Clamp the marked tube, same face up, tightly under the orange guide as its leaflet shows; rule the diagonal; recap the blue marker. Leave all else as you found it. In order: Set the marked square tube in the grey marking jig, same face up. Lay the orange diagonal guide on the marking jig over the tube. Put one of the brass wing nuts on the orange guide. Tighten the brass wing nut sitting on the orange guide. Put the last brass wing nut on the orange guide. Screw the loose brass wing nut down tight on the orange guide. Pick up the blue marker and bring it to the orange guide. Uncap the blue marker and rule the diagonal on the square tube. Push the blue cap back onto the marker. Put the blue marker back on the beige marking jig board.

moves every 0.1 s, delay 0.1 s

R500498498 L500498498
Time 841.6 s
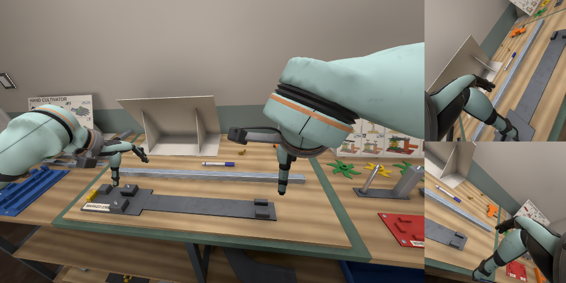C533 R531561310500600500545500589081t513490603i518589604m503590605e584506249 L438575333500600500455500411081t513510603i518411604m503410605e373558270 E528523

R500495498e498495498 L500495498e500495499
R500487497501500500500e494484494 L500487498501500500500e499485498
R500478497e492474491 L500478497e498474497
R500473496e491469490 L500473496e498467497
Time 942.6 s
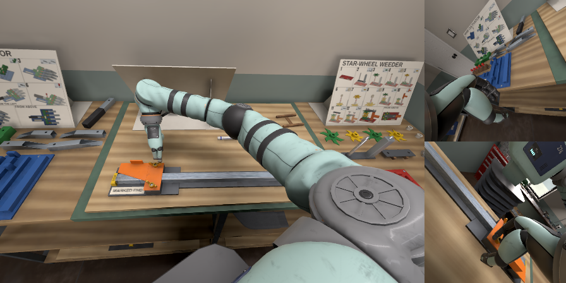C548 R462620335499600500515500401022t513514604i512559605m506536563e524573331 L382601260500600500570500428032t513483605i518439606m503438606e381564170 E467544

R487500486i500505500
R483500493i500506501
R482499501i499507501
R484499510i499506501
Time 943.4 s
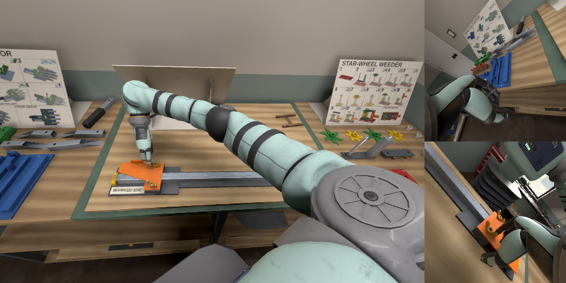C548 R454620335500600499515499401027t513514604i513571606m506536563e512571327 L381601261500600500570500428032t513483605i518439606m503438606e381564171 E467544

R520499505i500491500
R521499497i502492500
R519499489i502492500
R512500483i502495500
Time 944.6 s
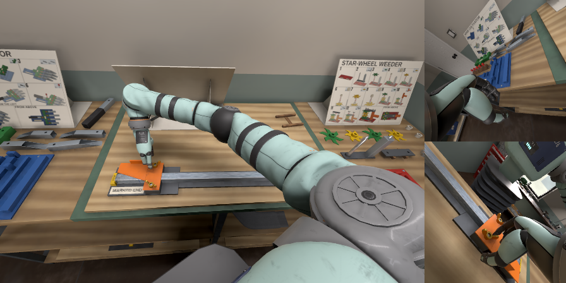C548 R454620332500600500515500401026t513514604i514568606m506536563e514572328 L381601261500600500570500428032t513483605i518439606m503438606e381564171 E467544

R510498516i499496500
R517499511i499493500
R521499504i500491500
R521499496i502491500
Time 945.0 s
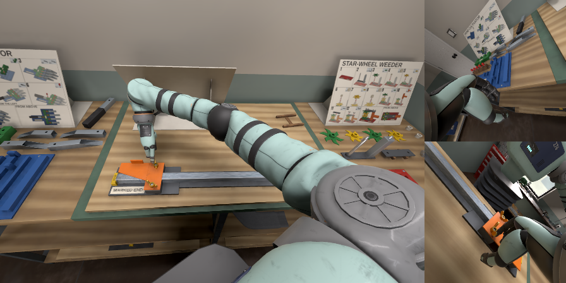C548 R457620338500600500515500401027t513514604i511570605m506536563e514571328 L382601261500600500570500428032t513483605i518439606m503438606e381564171 E467544

R518500488
R510500482i502496499
R501501480i501500500
R493500482i501503500
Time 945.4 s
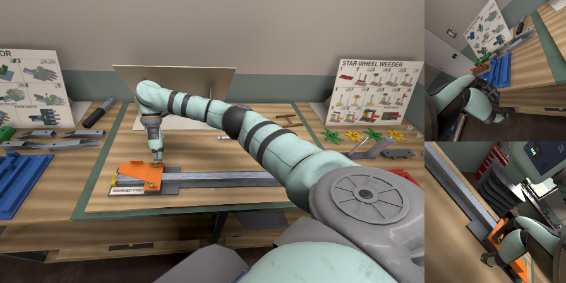C548 R462620334500600500515500401021t513514604i513559605m506536563e523574331 L382601260500600500570500428032t513483605i518439606m503438606e381564170 E467544

R488500486i500506501
R489500494i500507501
R493497499i499508501
R497490499i499508501
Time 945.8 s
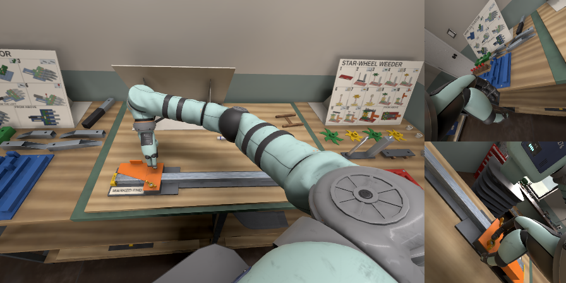C548 R458621330500600500515500401022t513514604i515560605m506536563e520574330 L381601260500600500570500428032t513483605i518439606m503438606e381564171 E467544

R499485495500498500500t500505500i498503500
R498487489500491500500
R497492487500484500500t500505500i498500499
R499496492500481500500t500505500i499501500
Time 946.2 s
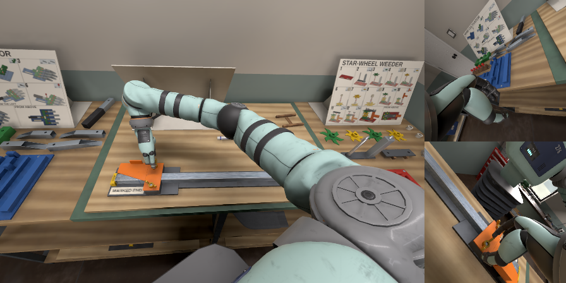C548 R458617328500600500522500402021t513517604i514565606m506536563e519571330 L381601260500600500570500428032t513483605i518439606m503438606e381564170 E467544

R501498498499484500500
R502498500500491500500t500504500
Rt499500500i500498500
Rt500504499i500493499m500500498
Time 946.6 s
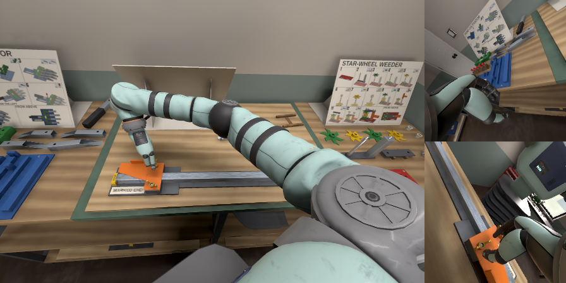C548 R457616327500600500543500410017t513522604i513566605m506536563e514569329 L382601260500600500570500428032t513483605i518439606m503438606e381564171 E467544

Rt500501500i500496500m499500500
Ri500495500
Ri500496500m500500501
R502498499i500495500
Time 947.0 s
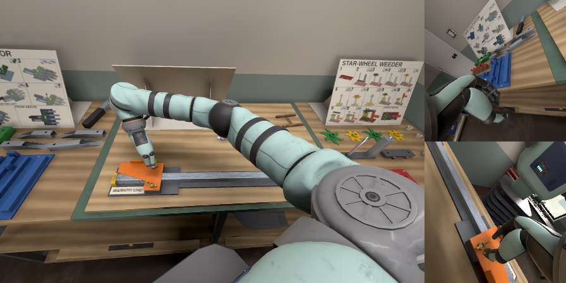C548 R457616327500600500543500410013t513523604i513561605m505536562e514569329 L381601260500600500570500428032t513483605i518439606m503438606e381564171 E467544

Ri500495500
Rt500502500i500498500
R502499499t499500500
Rt500502500i500498500
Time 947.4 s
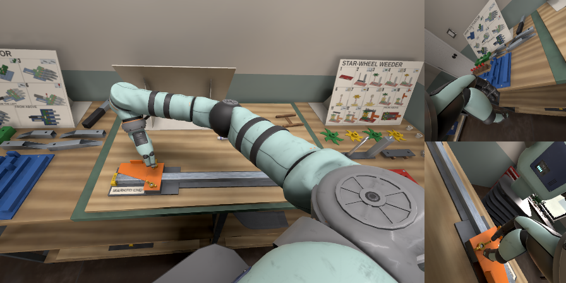C548 R458616327500600500543500410010t513524604i513556605m505536562e514569329 L381601260500600500570500428032t513483605i518439606m503438606e381564171 E467544

Rt500504499i500495499m500500499
R504500501499495501500t500503499i500496499
R507503502499489501500t500500499i500499500
R506506501500491500500t500496501i500503501m500500501
R503507500e497500498
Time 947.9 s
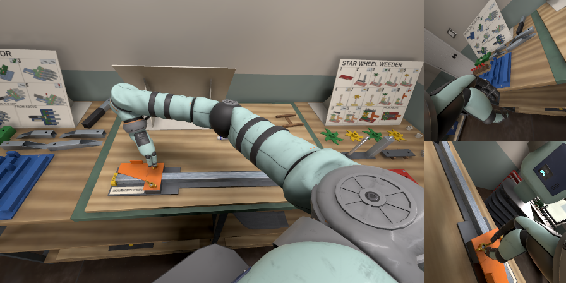C548 R459617327500600499550500413005t513527604i513553605m505536562e514569329 L381601260500600500570500428032t513483605i518439606m503438606e381564171 E467544

R502508500t500497501e498501499
R502507500t500501500i499500500e498504498
R502505500500505500500t500501500
R501502500500511500500
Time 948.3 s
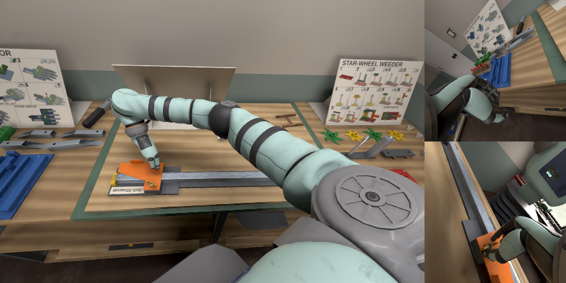C548 R459620327500600500553500415011t513523605i513556606m505536563e514570328 L382601260500600500570500428032t513483605i518439606m503438606e381564171 E467544

R502500499500519500500i500499500
R502499499500527500500
R502499500500531501500t501501500
R502499500500532501500t502502500
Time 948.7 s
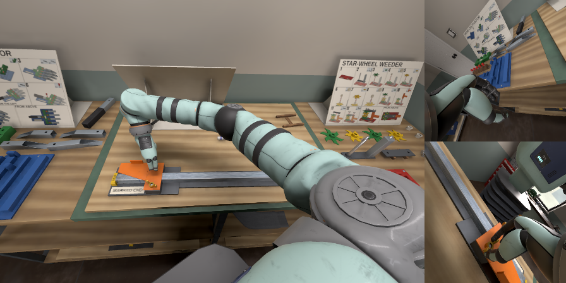C548 R459621327500600500533500406011t511523605i513555606m505536563e519573330 L382601260500600500570500428032t513483605i518439606m503438606e381564171 E467544

R502499500500533500500t504502500
R502499500500533500500t505503500
R502499500500532500500
R502499500499532501500t507503499
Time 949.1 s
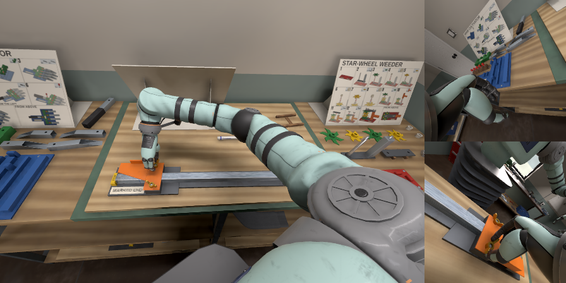C548 R459621327500600500479500402011t509523605i513556606m505536563e531577333 L381601260500600500570500428032t513483605i518439606m503438606e381564171 E467544

R502499499499533501500t508503499i499498499
R502499499500533500500t509503500
R502499500500533500500t510503500i499497499
R502499500500533501500
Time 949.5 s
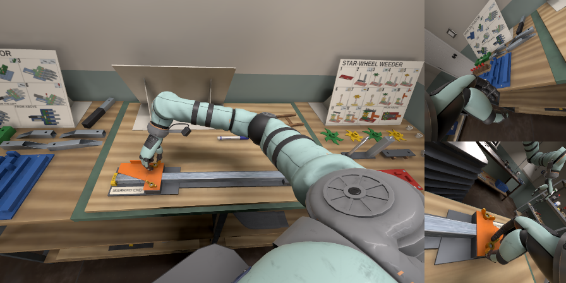C548 R459621327500600500436500423010t508523604i513556605m505536563e543580333 L381601260500600500570500428032t513483605i518439606m503438606e381564170 E467544

R502499499500533501500t511503500
R503499499500533500500t512504500
R503499499500529500500t513504500i499496499e514504497
R502499499500525501500t514503499
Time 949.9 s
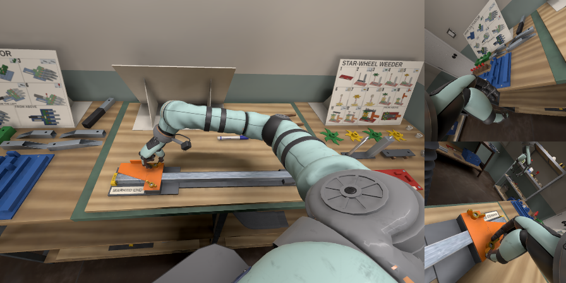C548 R459621327500600500407500462010t508524604i513556606m505536563e552581333 L381601260500600500570500428032t513483605i518439606m503438606e381564171 E467544

R502499499500523501500t515503499i499495499
R502499499500521500500
R502499499500517500500t516504499i499494499
R503499499500512500500t517504499
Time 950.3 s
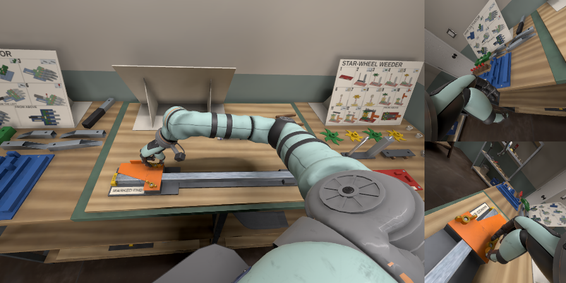C548 R459621327500600500400500494010t508524604i513556606m505536563e555583332 L381601260500600500570500428032t513483605i518439606m503438606e381564170 E467544

R503499499500509500500t518504499
R503499499500509500500t519504499
R503499499501509500500t519504499i498493498
R502499499501508499500t520504499
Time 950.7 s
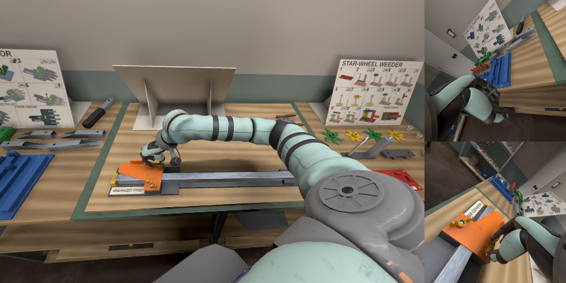C548 R459621327499600499400499508010t509524604i513556606m505536563e556583332 L381601260500600500570500428032t513483605i518439606m503438606e381564170 E467544

R502499499500507499500
R503499499500507500500t520504498i499493498
R503499499500506500500t520505498i499493498
R503499499500506500500t521505498
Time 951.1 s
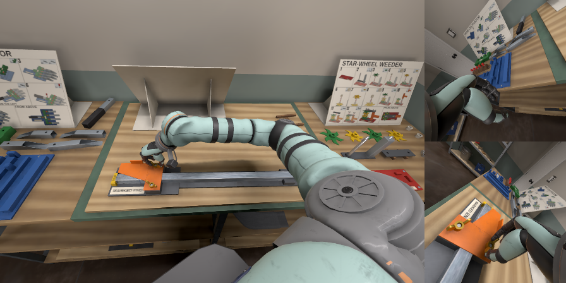C548 R459621327499600500401499517010t510523604i513556606m505536563e556584331 L381601260500600500570500428032t513483605i518439606m503438606e381564170 E467544

R503499499500506500500t521505498i499492498
R503499499500506499500t521505498
R503499498501506499500t521506498
R503499498501506500500t521506497
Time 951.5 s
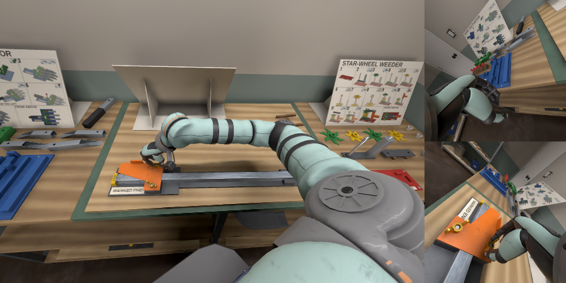C548 R459621327499600499403500523010t511523604i513556606m505536563e555584331 L381601260500600500570500428032t513483605i518439606m503438606e381564170 E467544

R503499498500506500500
R503499499500507500500t522506497i500491497
R503499498500507500500
R503499498500506500500t522506497i500490497
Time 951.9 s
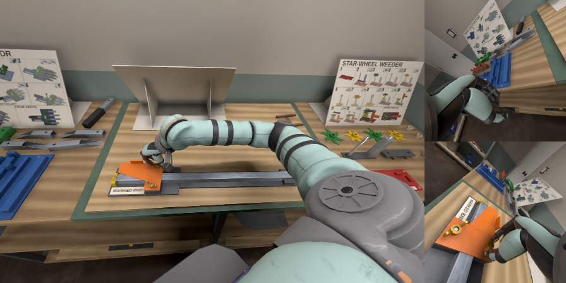C548 R459621327499600500404499529010t512524604i513556606m505536563e555585331 L381601260500600500570500428032t513483605i518439606m503438606e381564170 E467544

R502499498500506499500
R502499498500506499500t510506499i500493498m500500499
R503499498500506500500t504512497i501488497m500500498
R503499498500507500500t504519494i502482494m500500497
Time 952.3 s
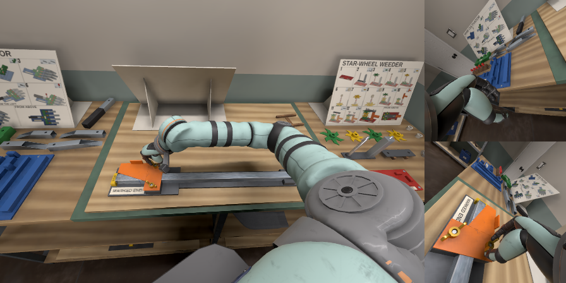C548 R459621327500600500406500535010t511524604i513556605m505536563e554585331 L381601260500600500570500428032t513483605i518439606m503438606e381564170 E467544

R502499499500506500500t505519493i502481493
R502499500500506500500t506515495i502484494m500500497
R502498500500509499500t507510498i501489497m500500497
R502498500500512499500t507507499i501491498
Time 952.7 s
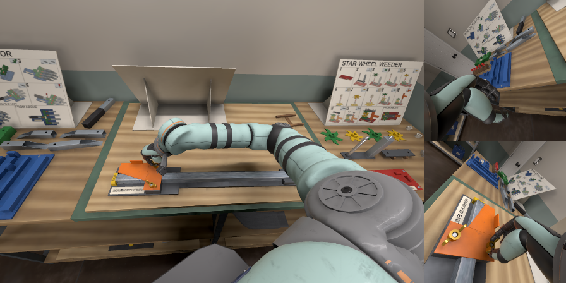C548 R459622327499600499409499542003t506529602i514553605m505536560e554586331 L381601260500600500570500428032t513483605i518439606m503438606e381564171 E467544

R502498500501513500500t507506499i500493498m500500497
R502498500501513500500t508504500i499494499
R502499500500514500500t508502501i498496499m500500497
R503499501500514500500t509501501i498497499m500501498
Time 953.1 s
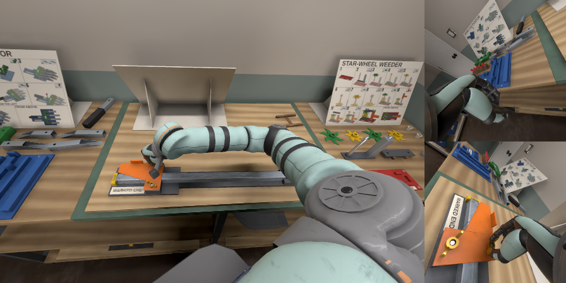C548 R459621327499600500418500557003t504530602i515553605m506536556e551588330 L381601261500600500570500428032t513483605i518439606m503438606e381564171 E467544

R503499501500511499500t511498501i498499499m500501500
R504499501501508499500m500500502
R504499501501507500500t512498502i497500500m500500503
R504499501500507500500t512497502m500499503
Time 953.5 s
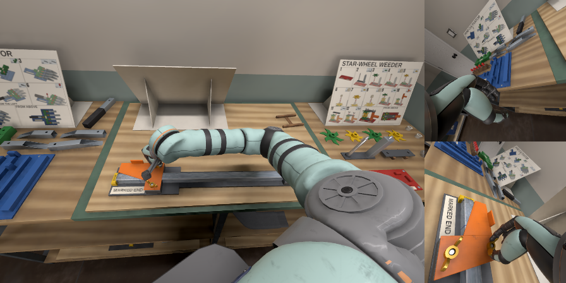C548 R459621327499600500426500567004t501529602i516553605m506537555e549589329 L382601261500600500570500428032t513483605i518439606m503438606e381564171 E467544

R504499501500507499500i497500500m500500503
R504499501500506499500
R504499501500506500500m500500502
R504499501500507500500
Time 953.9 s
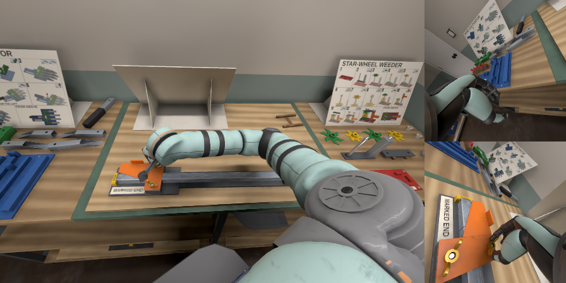C548 R459621327499600500430500571004t500528602i516553606m506537558e548590329 L382601261500600500570500428032t513483605i518439606m503438606e381564171 E467544

R504499501501507499500i497500500
R504499501501507499500m500500501
R504499501500507500500
R504499501500507500500
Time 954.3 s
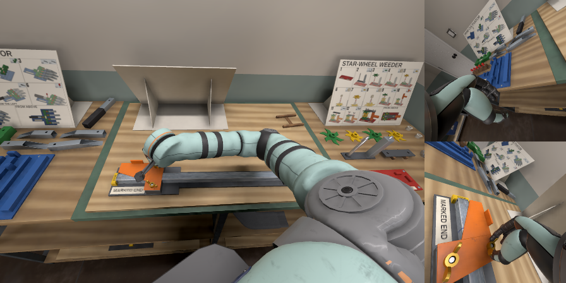C548 R459621327499600500435500576004t500528602i516553606m505536560e546591328 L382601261500600500570500428032t513483605i518439606m503438606e382564171 E467544

R502498500500499500500
hold
hold
hold
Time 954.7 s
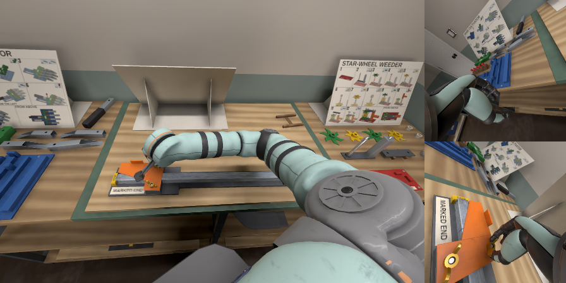C548 R458621327499600499434500576005t501527602i515553606m505537561e546591328 L382601260500600500570500428032t513483605i518439606m503438606e381564171 E467544

hold
R505499500501494499500t511498502i499501499m500500501
R506499501501485499500t511497502
R506499501500474499500t510493502i498505500
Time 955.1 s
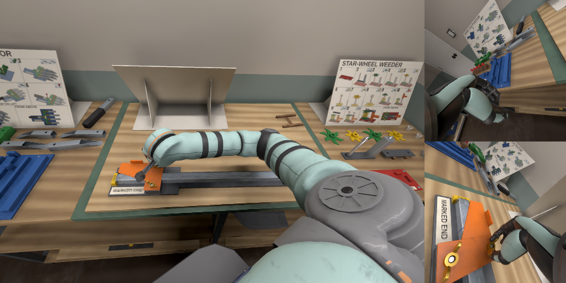C548 R459621327499600500431500572005t502528602i515553606m505536561e547590328 L382601260501600500570500428032t513483605i518439606m503438606e381564171 E467544

R504499501500466499500t509492502i499506501m500500501
R503497501500470500500t507492501i499505500
R502495501500479501500t505494501i498504500
R500486500500489500500t501498500
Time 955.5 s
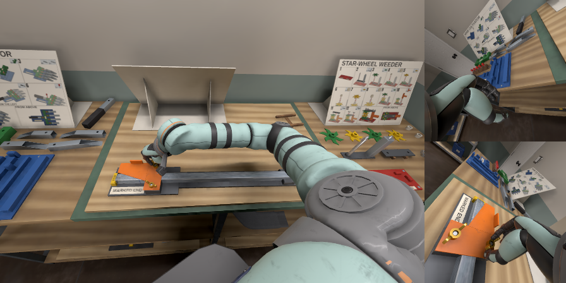C548 R459621327500600500407500537014t512521604i514559606m505536562e554585331 L381601261500600500570500428032t513483605i518439606m503438606e381564171 E467544

R500478499500496500500i499500500
R501478499
R501483499
R501491499
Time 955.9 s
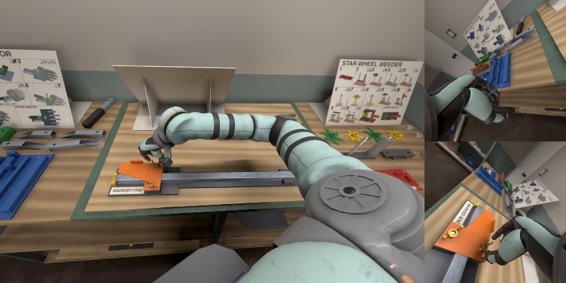C548 R459615327500600501404500527017t513519604i513560605m505536562e554580333 L381601261500600500570500428032t513483605i518439606m503438606e381564171 E467544

R501496500
hold
hold
hold
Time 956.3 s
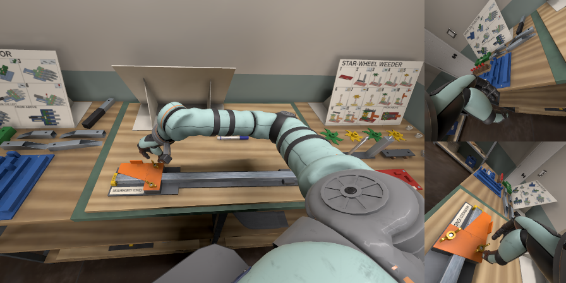C548 R459612327500600500404500527017t513519604i513560605m505536562e554579334 L381601261500600500570500428032t513483605i518439606m503438606e381564171 E467544

Rt499497501i500504501m500500504
Rt499488501i501514501m499504519
Rt499478500i503522500m497524537
Rt500475498i504522499m498544538
Rt500480498i504517498m498545525
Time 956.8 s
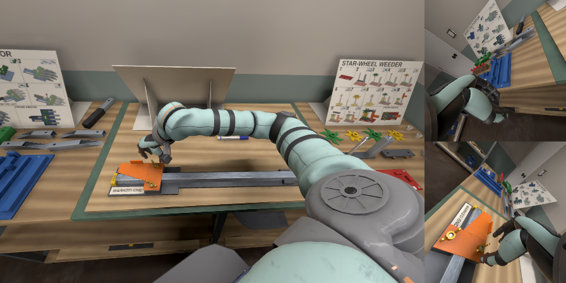C548 R459612327500600500404500527034t512509606i514572607m505539580e554579334 L381601261500600500570500428032t513483605i518439606m503438606e381564171 E467544

Ri503509498m501531508
Rm501518501
hold
Rm500505500
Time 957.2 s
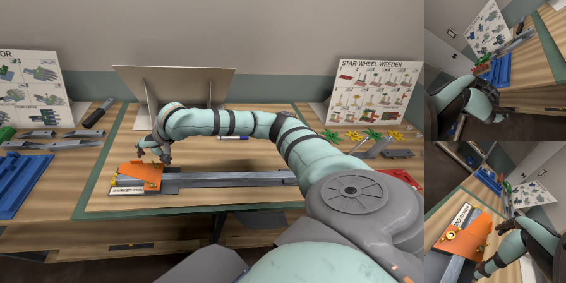C548 R459612327500600500404500527081t512490603i518587605m503584605e554579334 L381601261500600500570500428032t513483605i518439606m503438606e381564171 E467544

hold
R503499500500501500500t500507502i500497501m500498500
R514497506500506500500t500513502i500492501m500492500
R527496514500513500500t500516501i500489500m500489500
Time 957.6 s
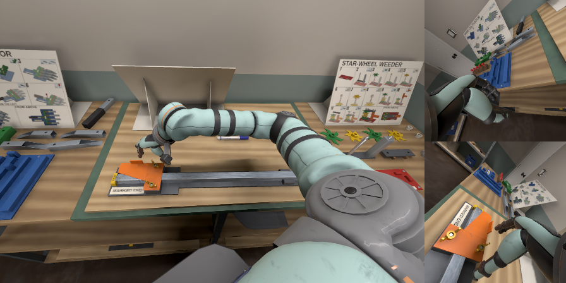C548 R460612328500600500404500529081t512492604i518586605m503588605e554579334 L381601261500600500570500428032t513483605i518439606m503438606e381564171 E467544

R541495521500520500500i500490500m500489500
R551494526500524500500t500508499i500492499m500489500
R554494528500526500500t500510500i500489500m500488500
R555496529500527500500t500507500i500489500m500488500
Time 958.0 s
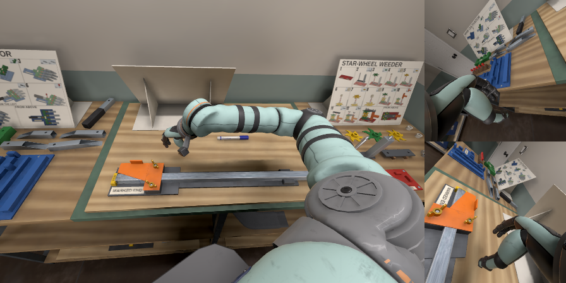C548 R478610338500600500418500557055t512507604i518573605m504575606e569574333 L381601260500600500570500428032t513483605i518439606m503438606e381564171 E467544

R555499529500527499500t500506500i500495500m500490500
R555502529500527499500t500504500i500495500m500495500
R556505529500524499500m500497500
R556507529500520499500t501503499i500496499m500498499
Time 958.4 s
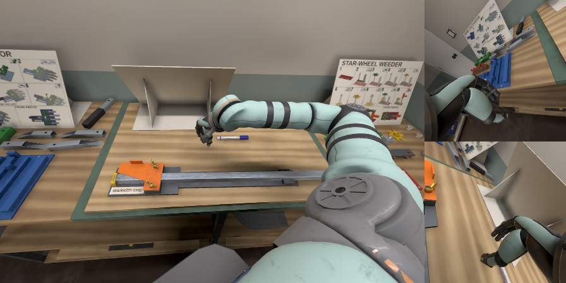C548 R502611351500600500447500585038t512514605i518565606m504564606e587566327 L381601261500600500570500428032t513483605i518439606m503438606e381564171 E467544

R555510528500518500500t501517496i500488497m500493498
R553513528500518500500t500501500i500500499m500499500
R552514527501517499500i500502501
R550514525501516499500m500503501
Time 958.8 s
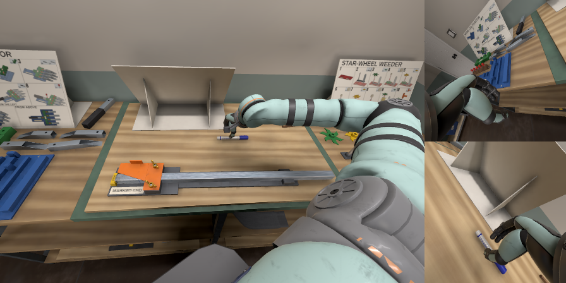C548 R525616364499600499472501596024t513522603i518558604m504560605e600556319 L381601261500600500570500428032t513483605i518439606m503438606e380564171 E467544

R541511521500513499500i500503501
R530508515500510500500
R516504507501506500500
hold
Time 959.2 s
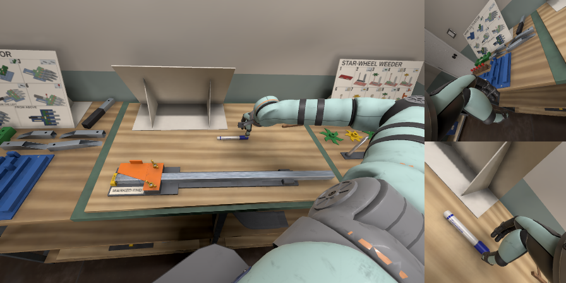C548 R541621373499600499490501599034t512516604i518563605m504562605e605551315 L381601261500600500570500428032t513483605i518439606m503438606e380564171 E467544

hold
hold
hold
hold
R500499499
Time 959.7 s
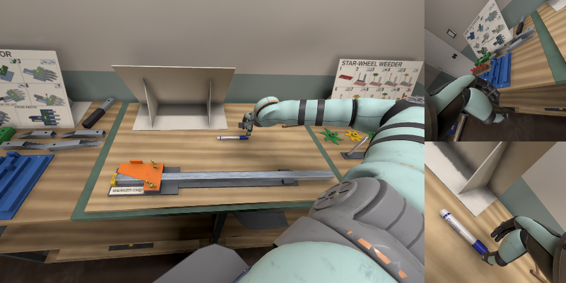C548 R541621373500600500490500600034t512516604i518563605m504562605e605551315 L381601261500600500570500428032t513483605i518439606m503438606e380564171 E467544

hold
hold
R498507499t500502500i500499500
R497516499500499500500t500501500i500498500m500499500
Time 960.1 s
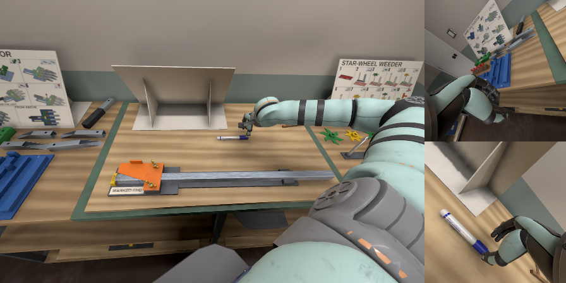C548 R541622373500600500490500600034t512516604i518563605m504562605e605552315 L381601261500600500570500428032t513483605i518439606m503438606e380564171 E467544

R498518499
R499516499500500500500i500499500
R500509499
hold
